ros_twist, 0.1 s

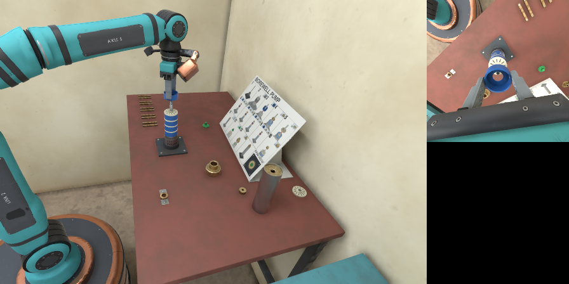R 471 334 255, 0 0 -100, 14 99 0, 51. Camera 559 -475 624, 9 81 -58, 99 -4 11

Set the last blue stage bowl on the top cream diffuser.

twist: {linear: {x: 0.003, y: -0.002, z: -0.063}, angular: {x: 0.00, y: 0.00, z: 0.00}}
gripper: {position: 0.046}
